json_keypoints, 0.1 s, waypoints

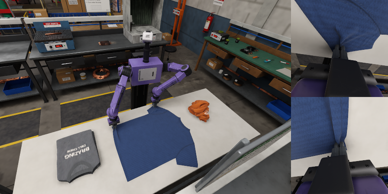R 500 -421 834, 0 0 -100, 13 -99 0, 6. L 335 36 834, 0 -1 -100, 13 -99 1, 6. Base. Camera 1279 -454 1909, -69 27 -67, 31 95 7
{"right": {"points": [500.3, -420.9, 954.5, 498.8, -408.5, 834.4, 502.2, -433.9, 834.5]}, "left": {"points": [334.5, 36.6, 954.4, 336.6, 23.0, 834.5, 333.3, 48.8, 834.4]}, "base": [0.0, 0.0, 0.000]}

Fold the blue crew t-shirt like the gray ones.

{"right": {"points": [503.4, -422.2, 954.4, 500.7, -408.6, 834.5, 504.1, -435.1, 834.4]}, "left": {"points": [334.7, 35.7, 959.4, 336.7, 22.3, 839.4, 333.1, 49.5, 839.4]}, "base": [0.2, 0.0, 0.000]}
